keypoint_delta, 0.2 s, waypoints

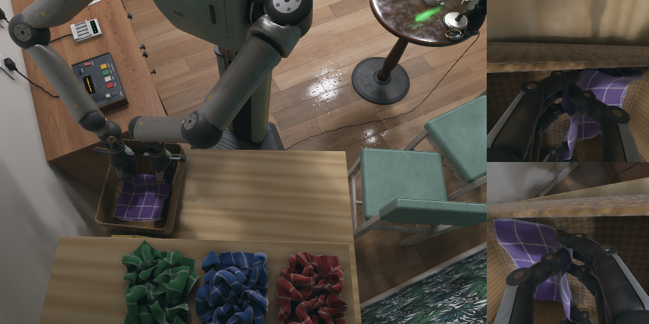R -476 1204 445, -4 96 -27, 11 28 96, 1, tips 0 -8 142, 23 -3 145, 0 11 147, -23 1 145. L -329 1204 431, -3 96 -27, -12 -27 -95, 0, tips 0 9 144, 23 5 144, 0 -8 147, -23 0 145. Base. Camera 2008, -2 93 38, 100 3 0

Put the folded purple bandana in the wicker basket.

R501510511501500502500498494t500504498i500500500m500494498r500498499 L502510511500500504499498495t500492497i500500500m500508497r500502499 B500500500
